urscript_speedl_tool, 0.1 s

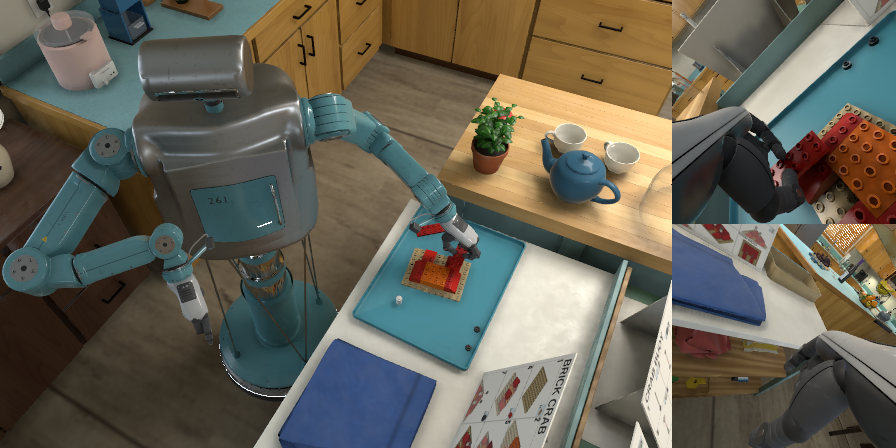R -367 1146 639, 0 100 0, 35 0 -94, 54, tips 15 0 124, 16 95 125, 6 43 74. L 262 1262 887, 3 100 0, -88 2 47, 8, tips 18 -31 107, 18 -62 108, 6 -45 63. Base. Camera 2130, -4 78 62, 100 6 0

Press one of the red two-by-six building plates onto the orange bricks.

speedl(in_tool([0.000, 0.000, 0.000, 0.00, 0.00, 0.00]), a=5) # right
rq_move(109) # right
set_thumb([0.000, 0.000, 0.000]) # right
set_index([0.000, 0.000, 0.000]) # right
set_middle([0.000, 0.000, 0.000]) # right
speedl(in_tool([0.077, 0.012, -0.003, 0.00, 0.03, 1.19]), a=5) # left
rq_move(255) # left
set_thumb([0.000, 0.000, 0.000]) # left
set_index([0.000, 0.000, 0.000]) # left
set_middle([0.000, 0.000, 0.000]) # left
set_base([0.000, 0.000, 0.00])
